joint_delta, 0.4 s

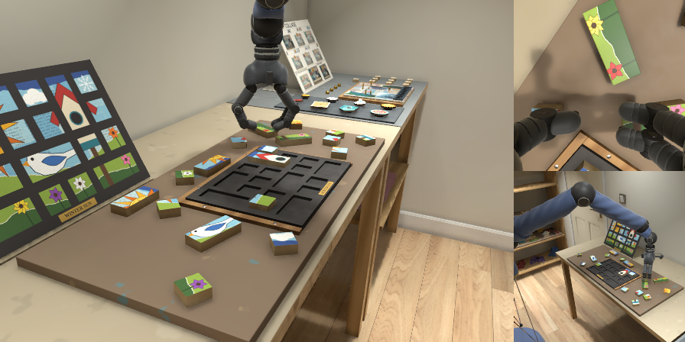R joints -20 121 -33 79 -39 39 -92, 477 -1003 857, -1 2 -100, -100 -9 1, 38, tips 0 -31 159, 15 30 160, -15 30 160. Torso joints 592. Base. Camera 594 104 1190, -8 -92 -38, -100 8 3

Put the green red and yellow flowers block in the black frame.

R385490496372602585254501t500500500i500500500m500500500 B500500500
